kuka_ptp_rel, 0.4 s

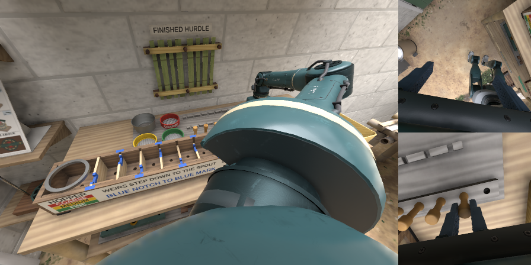R joints 76 107 -103 61 -74 69 -7, 143 -760 86, -2 -1 -100, -67 -74 2, 20. L joints 154 58 -115 99 -53 114 -138, 347 316 466, 0 0 -100, 0 -100 0, 110. Torso joints 447. Base. Head -59 42. Camera 72 -72 542, 38 -64 -67, -86 -51 0

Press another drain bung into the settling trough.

R: PTP_REL {A1 1.18, A2 1.58, A3 3.98, A4 1.31, A5 -3.28, A6 4.10, A7 0.93}
R: GRIP(0.0)
L: PTP_REL {A1 0.04, A2 -0.03, A3 0.02, A4 -0.15, A5 0.02, A6 0.10, A7 -0.08}
